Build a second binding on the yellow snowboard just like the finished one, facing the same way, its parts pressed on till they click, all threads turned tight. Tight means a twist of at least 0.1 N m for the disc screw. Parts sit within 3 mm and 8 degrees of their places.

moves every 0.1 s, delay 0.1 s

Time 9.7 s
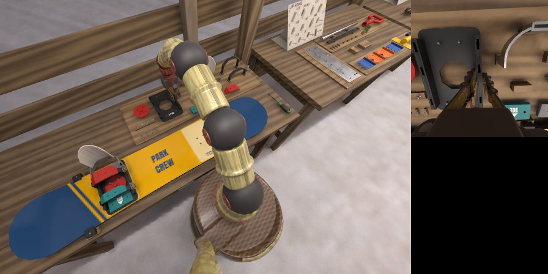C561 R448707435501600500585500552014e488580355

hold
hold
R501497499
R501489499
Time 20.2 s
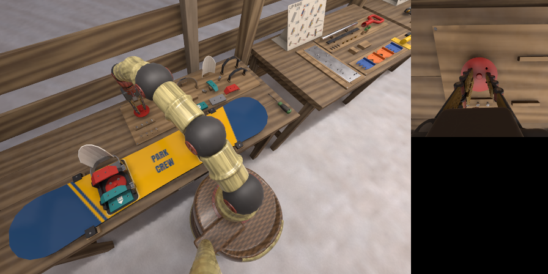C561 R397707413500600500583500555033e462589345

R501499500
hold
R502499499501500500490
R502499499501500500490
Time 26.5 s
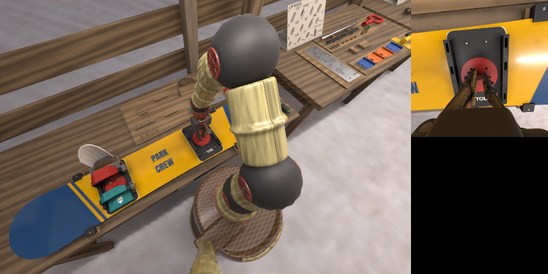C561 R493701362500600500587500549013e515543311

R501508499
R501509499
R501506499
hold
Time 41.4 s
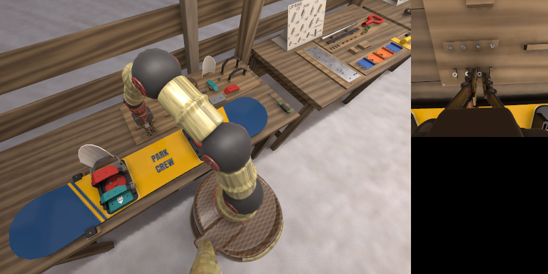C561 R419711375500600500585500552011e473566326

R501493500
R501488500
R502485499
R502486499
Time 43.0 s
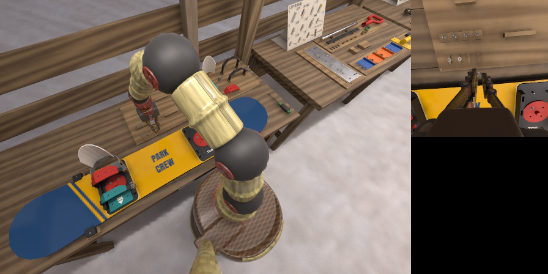C561 R433697371499600501588500548011e486553318

R550497485500505499500
R551496484500505499500
R551496484499505499500
R552496484499505499500
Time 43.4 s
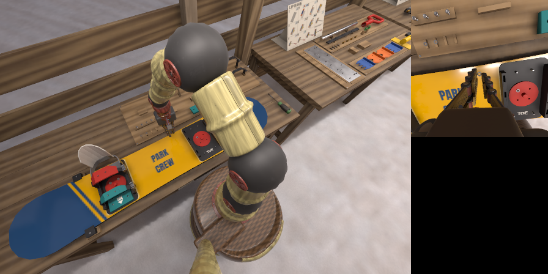C561 R454696365499600501591501541011e498546313

R552497484500505499500
R551496485500505499500
R550496485500505499500
R547499486500504499500
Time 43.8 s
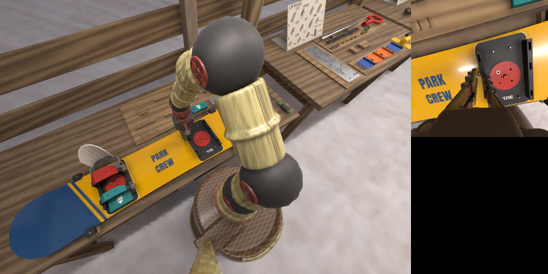C561 R473695359499600500594501535011e509541306

R541503487500504499500
R526511493
R512518497
R503514500
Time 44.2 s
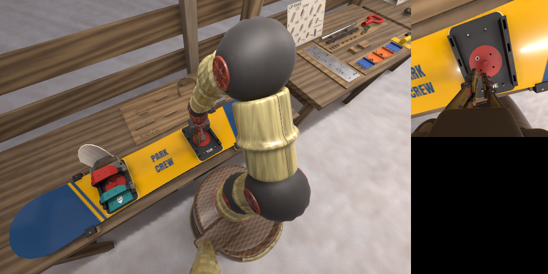C561 R491697353499600500596501529011e516540303

R500504500500500499500
hold
hold
R501502500
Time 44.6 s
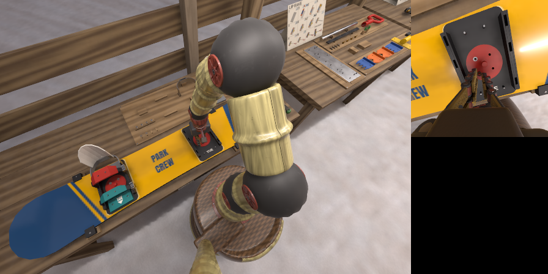C561 R492701353500600500596500529011e515541305

R501505500
R501506500
R501505499
R501503499
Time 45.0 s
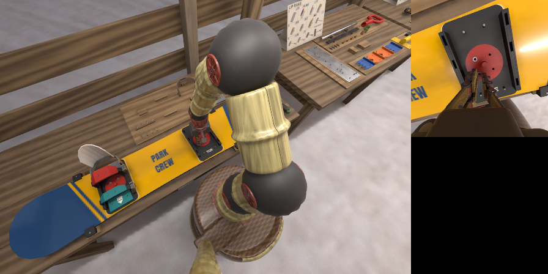C561 R492703353500600500596500529011e514542307

hold
hold
R501498500500501501510
R501498500500501501506
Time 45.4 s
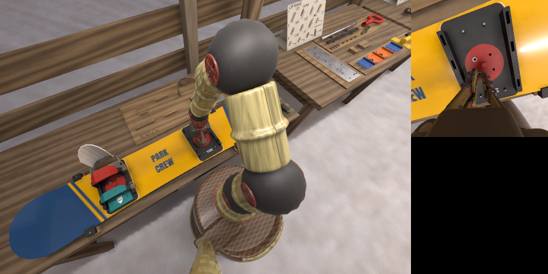C561 R492704353500600500596500529011e514543308

R501499499500500500500
R501499499
hold
hold
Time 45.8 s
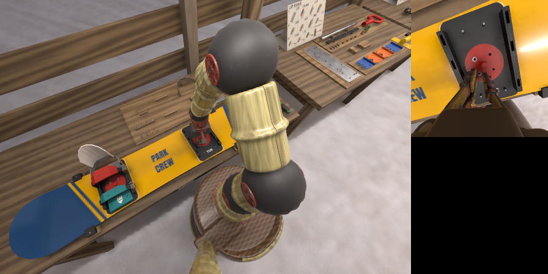C561 R492704353500600500596500529017e514543308

hold
hold
R501488499
R499476500500500500507
R493467502500499500500
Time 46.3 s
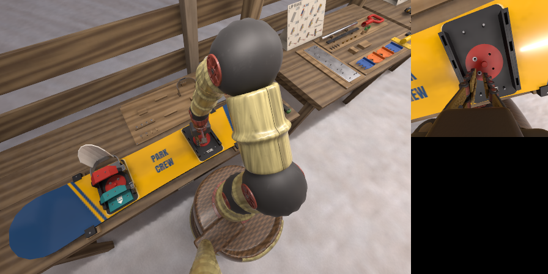C561 R492701353500600500596500529017e514542306

R484466504500498500500
R469479508500497500500
R457494511500497500500
R452506512499496500500
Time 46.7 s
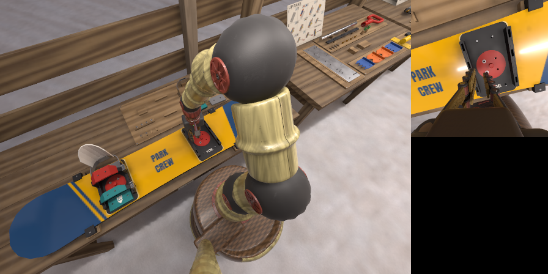C561 R485690356500600501595500531021e515538300

R452509513500495501500
R453510512500495501500
R454509511500496501500
R454509511500496501500
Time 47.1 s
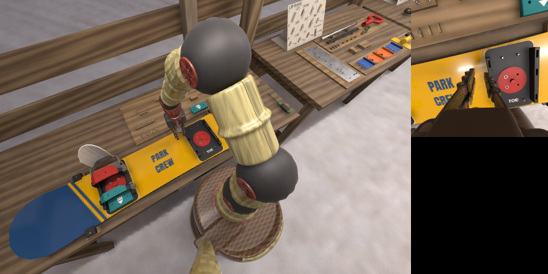C561 R462695361501600500593499538024e504542308

R453510511500496501500
R453510512500496501500
R453510512500495502500
R453510512500495502500
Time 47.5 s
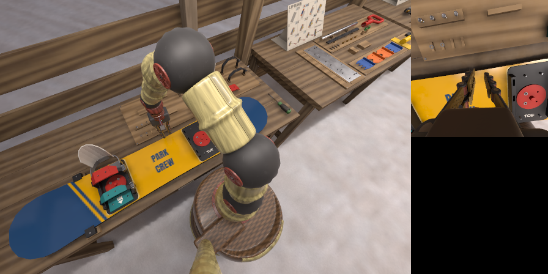C561 R442699366501600500590499543024e491550315

R454510512500496501500
R454509512501496501500
R456509512501496501500
R461508510500496501500
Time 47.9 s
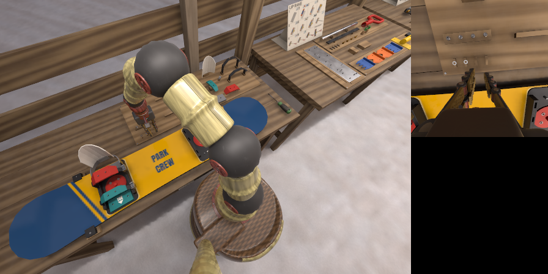C561 R421704371501600500587499549024e478558321

R469506508500497502500
R484503505
hold
R502497500
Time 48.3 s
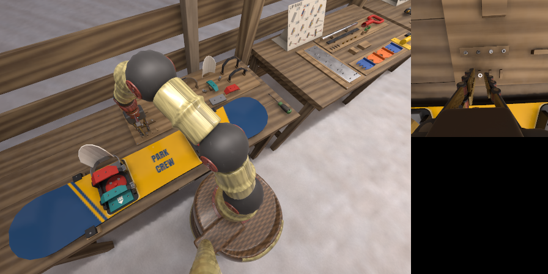C561 R411707374500600500585500552024e471565324

hold
R501500500
R501504501500499500500
R501508502
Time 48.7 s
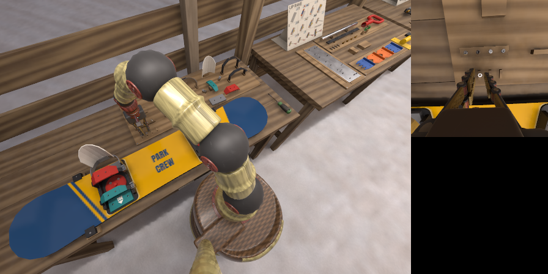C561 R410707374500600500585500552024e471565324

R501510501
R502509500
R502504500
R502500500
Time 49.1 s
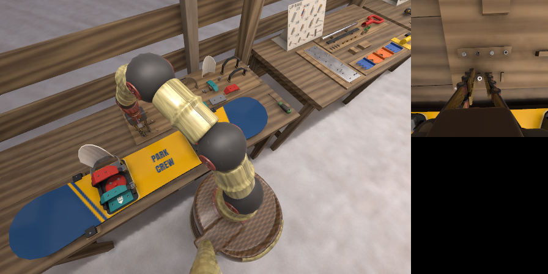C561 R411711374500600500585500553024e469568326

hold
R501498499500500500476
hold
hold
hold
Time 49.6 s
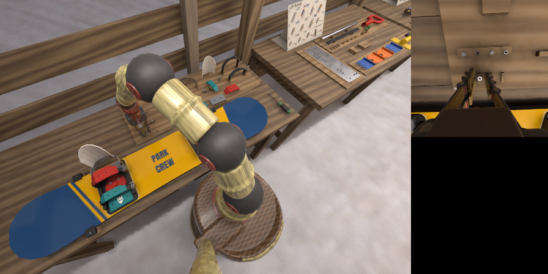C561 R410711374500600500585500553024e469568326

hold
hold
hold
hold
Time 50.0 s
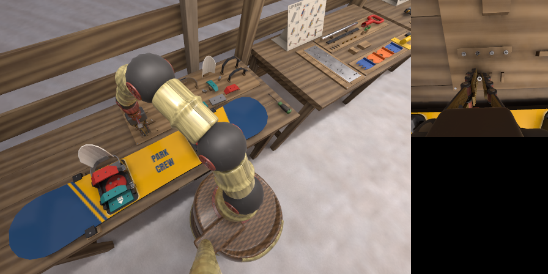C561 R410711374500600500585500553012e469568326

hold
hold
hold
hold
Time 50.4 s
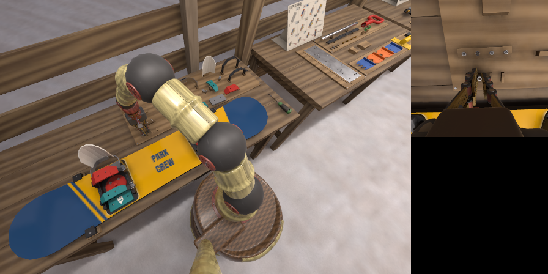C561 R410711374500600500585500553011e469568326

R502496500
R502491500
R502486500
R501485500
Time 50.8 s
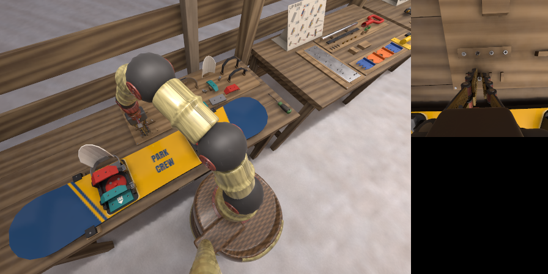C561 R411710374500600500585500553011e470567325

R501488500
hold
hold
hold
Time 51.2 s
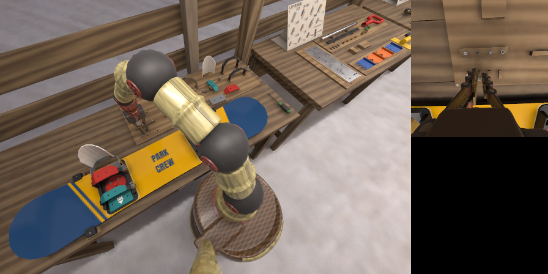C561 R410706375500600500585500553011e471565324

R502487499
R507477499500502500500
R522476499500507500500
R539485497500513500500
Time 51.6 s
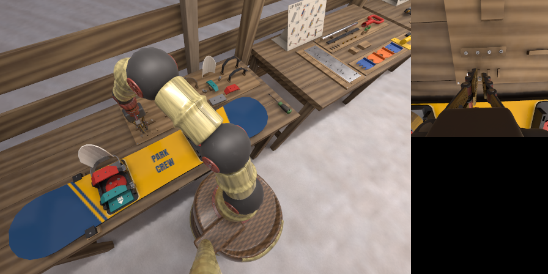C561 R412701374500600500586500552011e473562323

R549492497500516500500
R551495497500518500500
R552497497499518499500
R552496497499518499500
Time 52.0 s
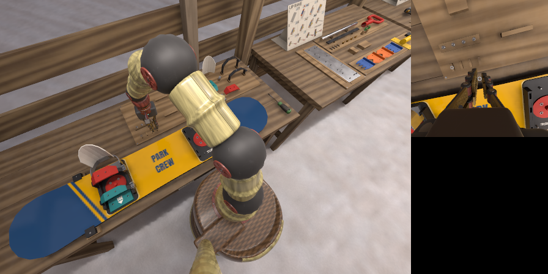C561 R427697374499600501594501535011e484554320

R552496496500518499500
R553496496500518499500
R553496496500517499500
R553497497500517499500
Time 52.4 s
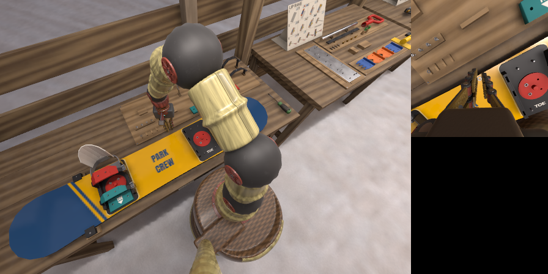C561 R449696372499600500600501508011e496548317

R552497497500518499500
R552496497500518499500
R553496497500518499500
R552497497500517499500
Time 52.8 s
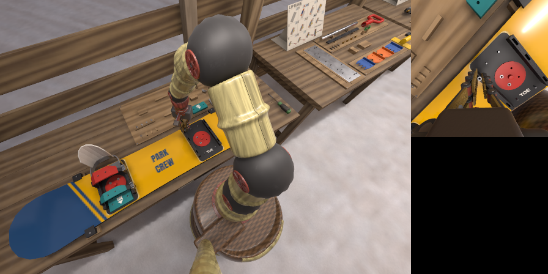C561 R473695371499600500598501478011e507544314

R548499497500516499500
R541503498500514499500
R526512499500509499500
R511519499
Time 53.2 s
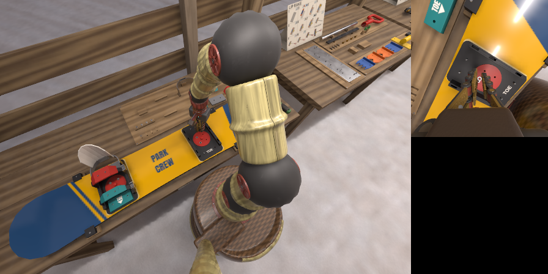C561 R493696370499600500589501455011e515542311

R503514500
hold
hold
hold
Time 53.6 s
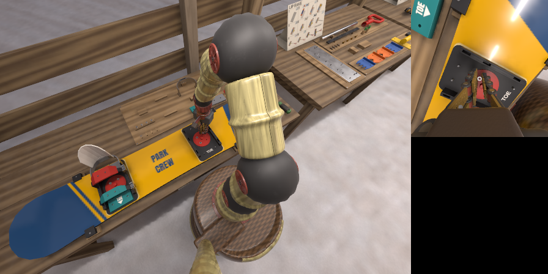C561 R496701370500600500588500453011e515544315

R500501499500501500500
R500504499
R500506499
R500505499
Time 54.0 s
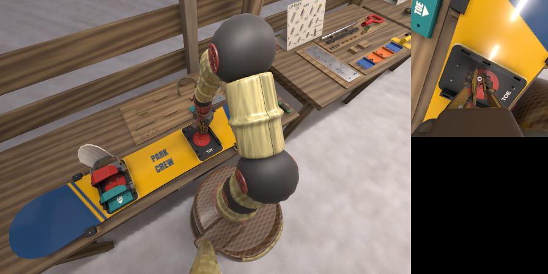C561 R496702370500600500588500452011e515545316

hold
hold
hold
R501499500500500500510
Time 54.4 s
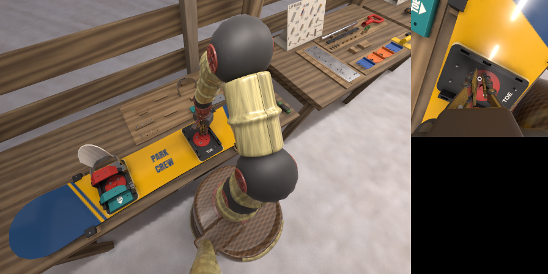C561 R496704369500600500588500452011e514546317

R501499500500500500506
hold
hold
hold
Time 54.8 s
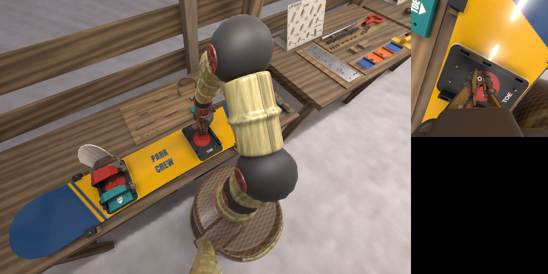C561 R496704370500600500588500452011e514546317

hold
hold
hold
R500487499
R499474499500499500507
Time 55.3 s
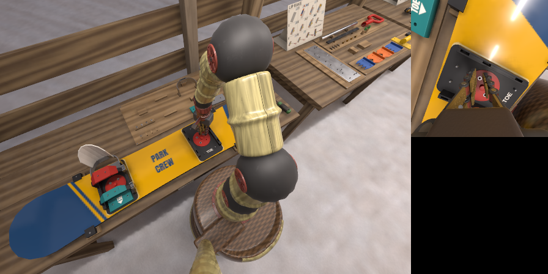C561 R496704370500600500588500452017e514546317

R490466499500496500500
R479467498500493500500
R464480499500489500500
R453496499499485500500
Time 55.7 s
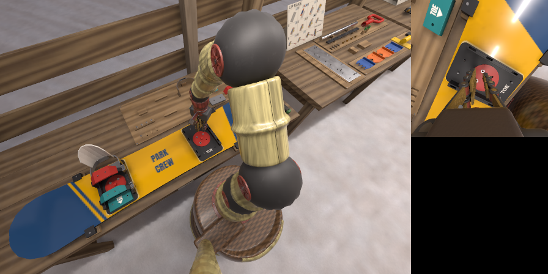C561 R491692370500600501590500457020e515540309

R447507498499483500500
R447509499500482500500
R448510498500482501500
R449509497500483501500
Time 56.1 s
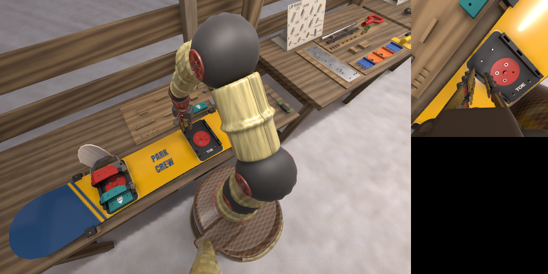C561 R470693369501600500598499480024e506543312

R448509498500483501500
R448510499500482502500
R448510499500482502500
R448510499500483501500
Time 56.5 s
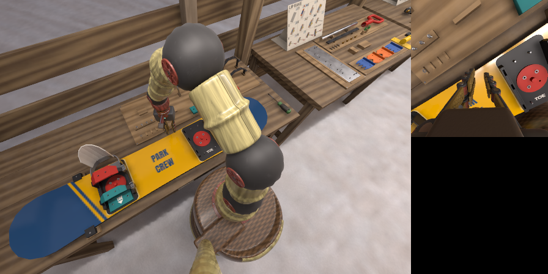C561 R448697369501600500600499506024e493549316

R448510498500483501500
R449510498500483501500
R450509499500483501500
R451509499500483501500
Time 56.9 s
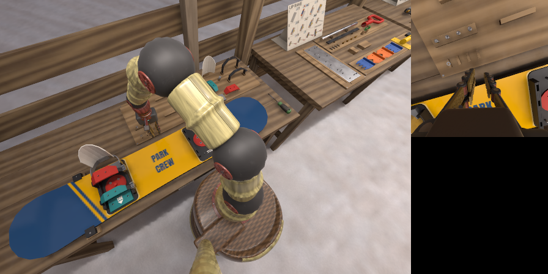C561 R426702368501600500595499531024e480557319

R457508499500485502500
R465506499500488502500
R482502500500493501500
R495499500
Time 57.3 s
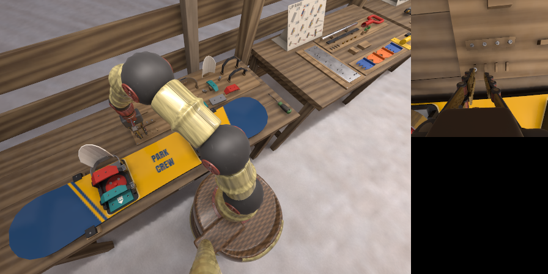C561 R407706367501600500586499551024e469565321

hold
hold
hold
hold
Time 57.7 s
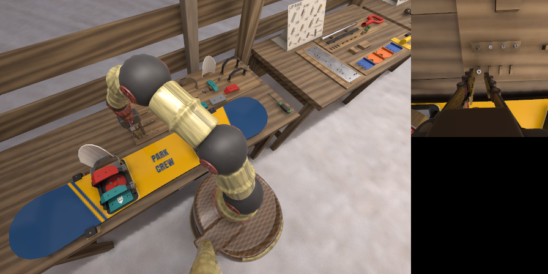C561 R405706368500600500585500553024e468565321

R501504499
R501509498
R501511498
R501508499
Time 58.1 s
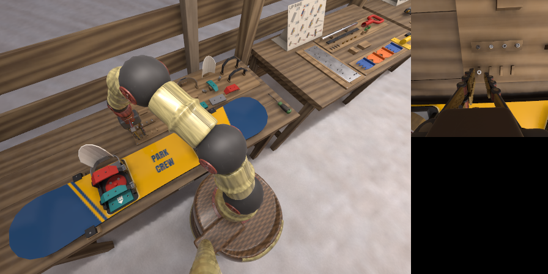C561 R405708367500600500585500552024e467567321

R502504500
hold
hold
R501499499500499500476
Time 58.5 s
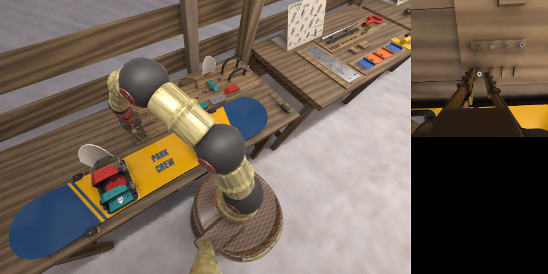C561 R405711367500600500585500552024e466568322

R501499499
hold
hold
hold
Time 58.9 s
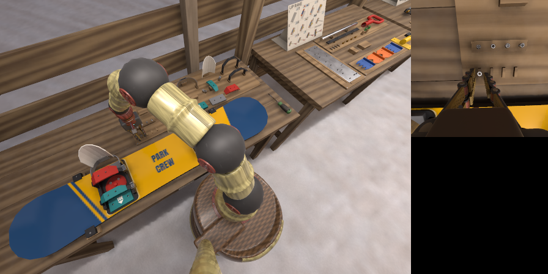C561 R405711367500600500585499553019e466568322

hold
hold
hold
hold
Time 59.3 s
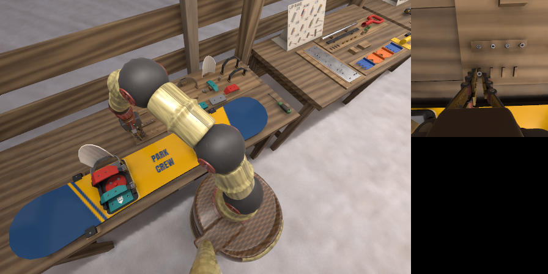C561 R405711367500600500585500553011e466568322

hold
R501497500
R501493500
R501488500
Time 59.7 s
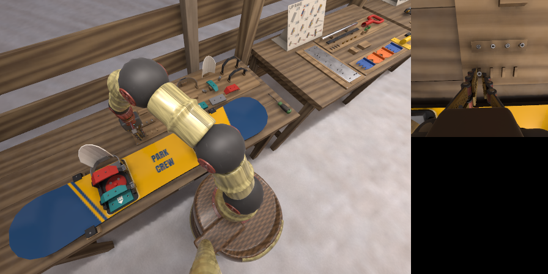C561 R405711367500600500585499553011e466568322

R502485500
R502486500
R501490500
hold
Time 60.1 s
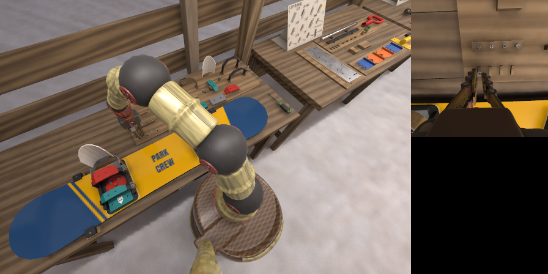C561 R405706367500600500585500553011e468565321

hold
hold
R507490499500499501500
R516483498500496501500
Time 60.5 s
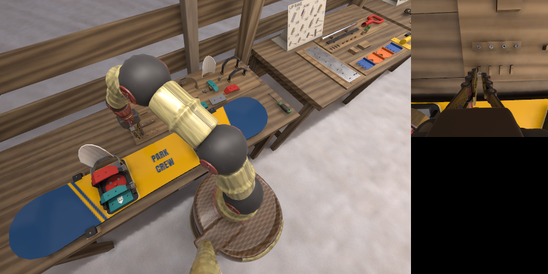C561 R405706367501600500585499553011e468565321

R531483497500491500500
R545490496500487499500
R552493496500485500500
R553493496499484500500
